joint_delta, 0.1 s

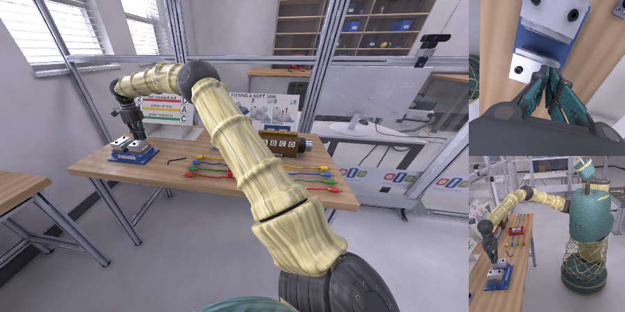R joints 122 11 32 51 147 79 155, 988 -184 112, 1 0 -100, 67 -74 0, 7. Torso joints 413. Base. Head -42 34. Camera 116 -60 480, 62 -56 -56, -67 -74 0

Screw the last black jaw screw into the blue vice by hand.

R499501503499498502487493 B500500500
